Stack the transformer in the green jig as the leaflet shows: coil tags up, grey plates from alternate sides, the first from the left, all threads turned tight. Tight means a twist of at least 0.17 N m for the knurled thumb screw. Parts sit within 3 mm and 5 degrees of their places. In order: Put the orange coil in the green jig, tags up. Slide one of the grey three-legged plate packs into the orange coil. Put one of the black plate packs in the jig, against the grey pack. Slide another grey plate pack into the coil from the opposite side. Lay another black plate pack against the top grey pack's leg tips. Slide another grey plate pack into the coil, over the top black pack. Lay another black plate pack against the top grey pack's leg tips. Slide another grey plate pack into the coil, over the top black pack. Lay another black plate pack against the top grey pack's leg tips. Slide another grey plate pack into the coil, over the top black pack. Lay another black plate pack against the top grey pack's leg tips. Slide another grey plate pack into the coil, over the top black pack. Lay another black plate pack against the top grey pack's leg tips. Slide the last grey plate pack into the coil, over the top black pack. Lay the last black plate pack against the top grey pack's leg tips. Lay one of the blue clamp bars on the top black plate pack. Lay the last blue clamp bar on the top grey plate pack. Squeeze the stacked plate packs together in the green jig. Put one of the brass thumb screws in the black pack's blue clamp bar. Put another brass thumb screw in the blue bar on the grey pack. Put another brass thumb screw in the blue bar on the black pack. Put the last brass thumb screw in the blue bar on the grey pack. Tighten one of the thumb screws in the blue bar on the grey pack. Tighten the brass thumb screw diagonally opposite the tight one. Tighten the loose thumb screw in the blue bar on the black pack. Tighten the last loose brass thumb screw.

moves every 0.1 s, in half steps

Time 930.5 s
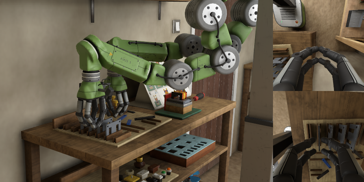C513 R484608617500600500416501554013t518485647i518515646m482515647r482485647e557543641 L468601560501600500441500419000t518507646i518494646m482494646r482507645e539561577

R503506501501500502500
hold
hold
hold
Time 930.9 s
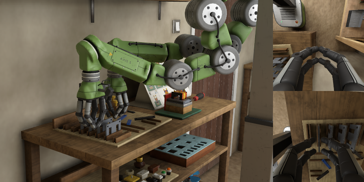C513 R483609617500600500416500554013t518485647i518515646m482515647r482485647e557543641 L467602560501600500441500419000t518507646i518494646m482494646r482507645e539561577

hold
hold
R503502501
R502506499
R501510497 Li500503499
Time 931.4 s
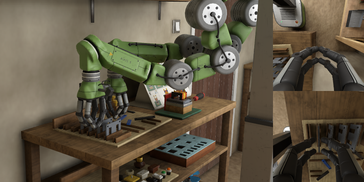C513 R483610617500600500416500554013t518485647i518515646m482515647r482485647e557543641 L468601560501600500441500419000t518507646i518494646m482494646r482507645e539561577

R501516497
R501520497
R502522499
R502522499
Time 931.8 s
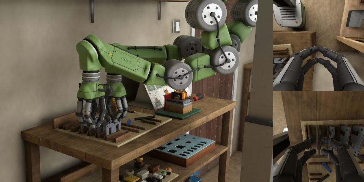C513 R483614616500600500416500554013t518485647i518515646m482515647r482485647e556545641 L468602560501600500441500419000t518507646i518494646m482494646r482507645e539561577

R503518501
R504512500 Lm500503499r500497499
R504508500
Li500503498m500503498
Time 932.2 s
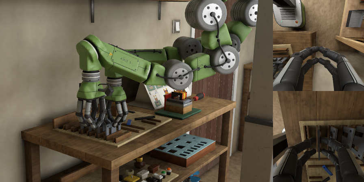C513 R483618616500600500416500554013t518485647i518515646m482515647r482485647e556546641 L468602560501600500441500419000t518507646i518494646m482494646r482507646e539561577

hold
hold
Rt500503500i500498500m500497500r500503500 Lm500503499
Rt500506500i500495500m500495500r500506500
Rm500495500 Li500504499
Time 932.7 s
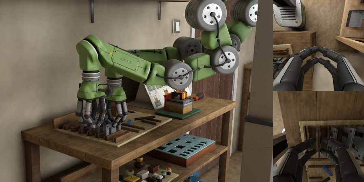C513 R483618616500600500416500554009t518488647i518513647m482513647r482488647e556546641 L468602560501600500441500419000t518507646i518493646m482494646r482507646e539561577

Rt500506500i500495500m500495500r500506500
Rt500506500i500495500m500495500r500506500
Rt500502499i500498499m500498499r500503499
Rt500512493i500481490m500480490r500519490
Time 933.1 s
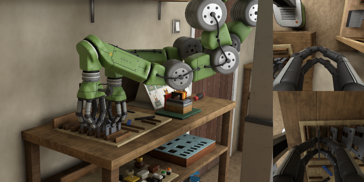C513 R483617616500600500416500554002t518492648i518510647m482510648r482492648e556546641 L468601560501600500441500419000t518507646i518494646m482494646r482507646e539561577

Rt500524485i500466478m500465477r500533477 Lr500496499
Rt500531478i500458467m500457466r500542466
Rt500529479i500459468m500458467r500541467
Rt500529480i500459469m500459468r500540468
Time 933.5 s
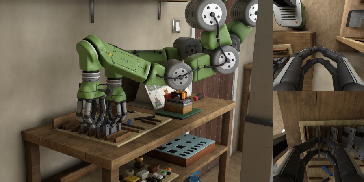C513 R483618616500600500416500554000t518495645i518508645m482508646r482494646e556546641 L467602560501600500441500419000t518507646i518494646m482493646r482506646e539561577

hold
Rt500528481
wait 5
R503486501
R503476501
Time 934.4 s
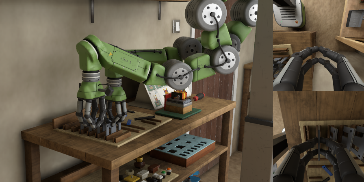C513 R483617616500600500416500554000t519495645i518509646m482508646r482494646e556546641 L467602560501600500441500419000t518507646i518494646m482493646r482506646e539561577

R504470500
R504464500
R502466499
R503474501
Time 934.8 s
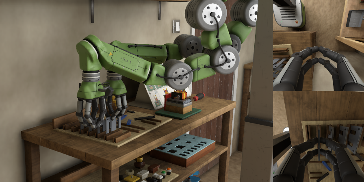C513 R483610616500600500416500554000t519495645i518509646m482508646r482494646e557543641 L468601560501600500441500419000t518507646i518494646m482493646r482506646e539561577

R503484501
hold
hold
R504498500
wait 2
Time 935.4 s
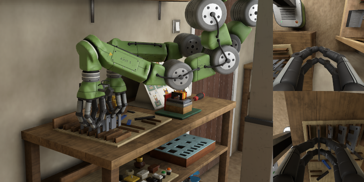C513 R483609616500600500416500554000t519495645i518509646m482508646r482494646e557542641 L467602560501600500441500419000t518507646i518494646m482493646r482506646e539561577

hold
B500497500
B500488500
B500475500
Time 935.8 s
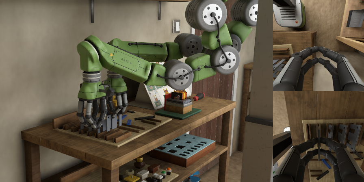C513 R484609618500600501416500554000t519495645i518509646m482508646r482494646e558542642 L469602561501600500441501419000t518507646i518494646m482493646r482506646e541561579

R508494507498500501500 L508494507 B500462499
B501452499
B501445499
B500440499
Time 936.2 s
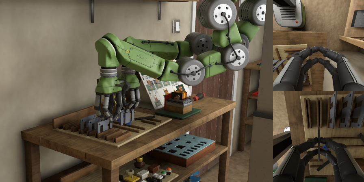C513 R498608638500600500416500554000t519495645i518509646m482508646r482494646e570543659 L483601582501600500440500420000t518507646i518494646m482493646r482506646e553561596

B500439499
R502500495 B501441499
B501446499
B500453499
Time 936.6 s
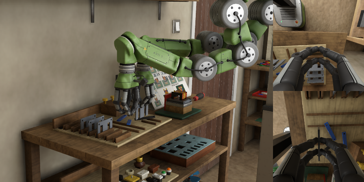C513 R513609658500600500416500554000t519495645i518509646m482508646r482494646e585542680 L497601602501600500440500420000t518507646i518494646m482493646r482506646e567561617

B500463499
B500475499
B500488500
hold
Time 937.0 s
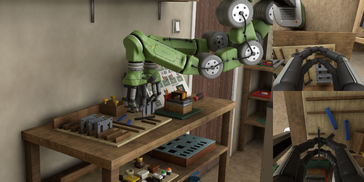C513 R519608667499600499416500554000t519495645i518509646m482508646r482494646e592542690 L503601610500600499440500420000t518507646i518494646m482493646r482506646e574561626

hold
hold
hold
hold
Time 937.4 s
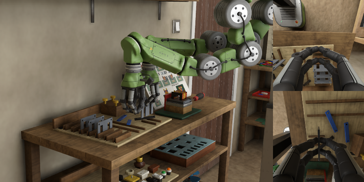C513 R518609665500600500416500554000t519495645i518509646m482508646r482494646e592542689 L502602609501600500440501420000t518507646i518494646m482493646r482506646e574561626

hold
hold
hold
hold
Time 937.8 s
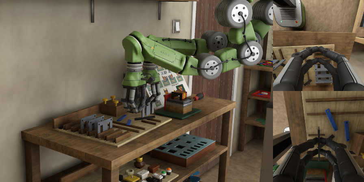C513 R518609665500600500416500554000t519495645i518509646m482508646r482494646e592542690 L503601609501600500440500420000t518507646i518494646m482493646r482506646e574561626

R503488501498496505500
R508476507497492513500
R516462514496484522500
R524452521495478530500
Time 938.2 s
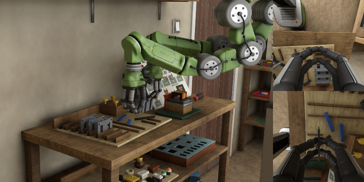C513 R519603667487599496412490546000t519495645i518509646m482508646r482494646e599547692 L502602609501600500440500420000t518507646i518494646m482493646r482506646e574561626

R533448533494472537500t500527482i500458468m500458468r500540469
R538448543493468544500
R545456553492466547500
R551466559492466545500
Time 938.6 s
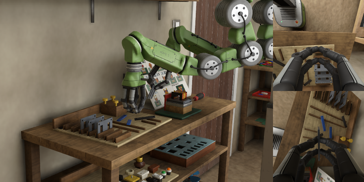C513 R527592677457589484411462526000t519494645i518508645m482508646r482494646e622560702 L503602609501600500440500420000t518507646i518494646m482493646r482506646e574561626

R553478565492466545500
R553488569492466545500
R555496568492466545500
R555498568492468547500
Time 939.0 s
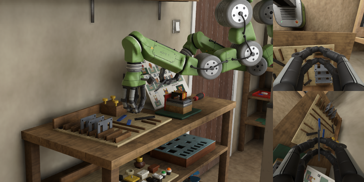C513 R538589691437569465425435508000t519494645i518508645m482508646r482494646e648571711 L502601609501600500440500420000t518507646i518494646m482493646r482506646e574561626

R555502568492468547500
R553506569492466547500
R552510570491466548500
R552512570491466548500
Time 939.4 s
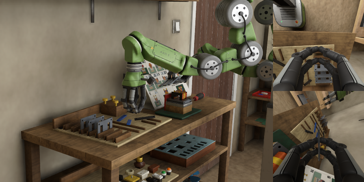C513 R550590706429542444451413497000t519494645i518508645m482508646r482494646e663577708 L503601609501600500440500420000t518507646i518494646m482493646r482506646e574561626

R552514570491468548500
R553516572490468546500e467528515 Le500498500
R554516575491470543500
R556520579492474538500
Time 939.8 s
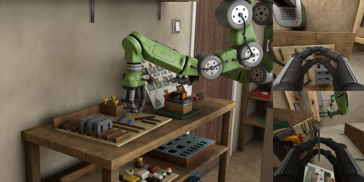C513 R562592721434514426484401495000t519495645i518508645m482508646r482494646e657582710 L502602609501600500440500420000t518507646i518494646m482493646r482506646e574561626

R559526580494480528500
R558534578497486520500
R553546567498490510500
R543558554498494505500
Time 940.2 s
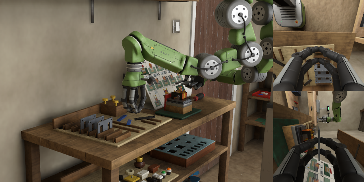C513 R574601737440505420497400496000t519495645i518508645m482508646r482494646e650583721 L503601609501600500440500420000t518507646i518494646m482493646r482506646e574561626

R528562533
R514560513
R503546501501500497500
R497530495
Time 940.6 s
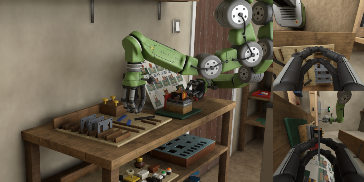C513 R576612740441504420498400497000t519495645i518508645m482508646r482494646e648585726 L503601609501600500440500420000t518507646i518494646m482493646r482506646e574561626

R499514494
hold
hold
hold
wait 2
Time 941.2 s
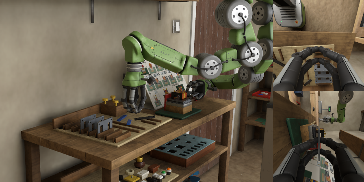C513 R576613739441505420497400496000t519495645i518508645m482508646r482494646e648585726 L503601609501600500440500420000t518507646i518494646m482493646r482506646e574561626

hold
R500500500
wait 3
R501500497
R500500496
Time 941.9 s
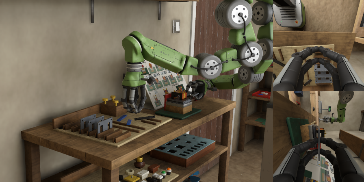C513 R575614739441505420497400496000t519495645i518508645m482508646r482494646e648585726 L503601609501600500440500420000t518507646i518494646m482493646r482506646e574561626

R497500495501500502500
R496500493
R495500491
R495502491
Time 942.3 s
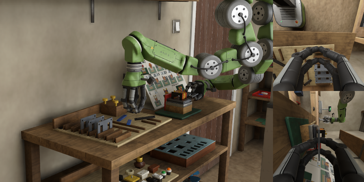C513 R574614737441505420498400496000t519495645i518508645m482508646r482494646e648586725 L503601609501600500440500420000t518507646i518494646m482493646r482506646e574561626

R494500492501500502500
R494500492
R495500491
R495500491
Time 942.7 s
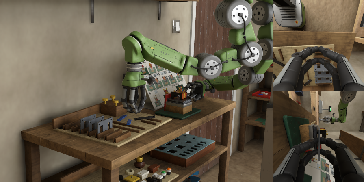C513 R572615736441505420498400495000t519495645i518508645m482508646r482494646e648586724 L503601609501600500440500420000t518507646i518494646m482493646r482506646e574561626

R495500491
R495498491
R495498491
R494498492
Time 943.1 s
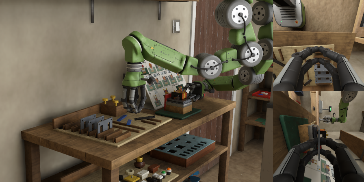C513 R571615734441505420498400495000t519495645i518508645m482508646r482494646e648586724 L503601609501600500440500420000t518507646i518494646m482493646r482506646e574561626

R493500490
R495500491
R495498491
R494498492
